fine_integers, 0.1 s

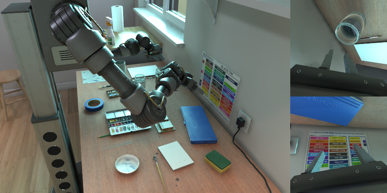R 624 -93 189, 74 15 -66, -29 95 -12, 86. L 590 357 183, 64 19 -75, -63 68 -37, 33. Base. Camera 94 -1004 786, 23 82 -53, 96 -28 0
62390,-9289,18916,-4017,22579,206,8579,58972,35710,18348,-10198,21930,-1407,3254,0,0,0

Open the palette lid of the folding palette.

62429,-10281,16990,-2799,23831,-379,7000,59041,34337,18294,-8232,21956,-1284,0,1,0,-5
